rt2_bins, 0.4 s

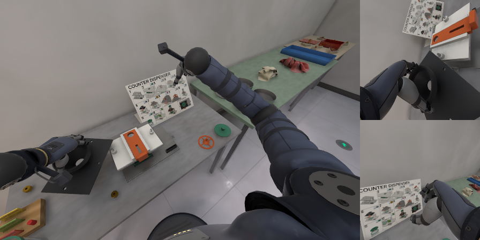R 627 -205 380, 46 21 -87, 79 -54 29, 43, tips 15 7 124, 15 87 125, 6 44 74, -10 40 66, -22 39 59. L 471 261 224, 22 25 -94, -85 53 -6, 96, tips 16 18 121, 22 -108 123, 4 -105 125, -13 -101 121, -28 -100 105. Base. Head -21 47. Camera 125 -28 661, 64 -24 -73, -35 -94 0

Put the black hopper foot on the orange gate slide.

0 128 128 128 128 128 128 141 128 128 128 128 128 128 128 128 128 128 128 128 128 128 128 147 63 148 128 128 70 2 127 129 128 128 128 128 129 129 128 128 128 128 128 128 128 128 128 128 128 128
